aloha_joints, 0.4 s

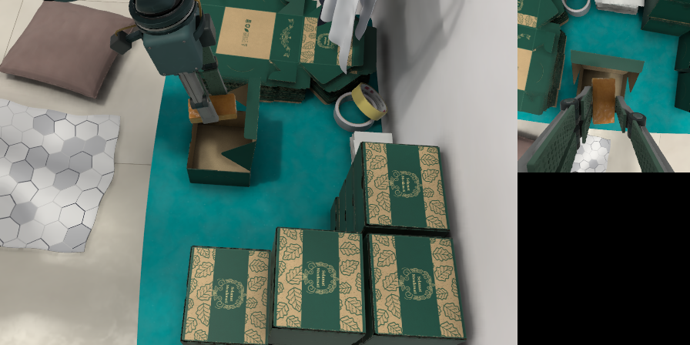R joints 2 56 153 0 77 -8, 930 -39 200, 22 -1 -98, 10 -99 3, 42. Torso joints 52. Camera 1010 -548 930, 2 46 -89, 100 3 3
[0.043, 0.969, 2.678, -0.002, 1.347, -0.142, 0.26, 0.052]

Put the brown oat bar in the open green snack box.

[0.041, 1.097, 2.672, -0.001, 1.458, -0.034, 0.21, 0.052]
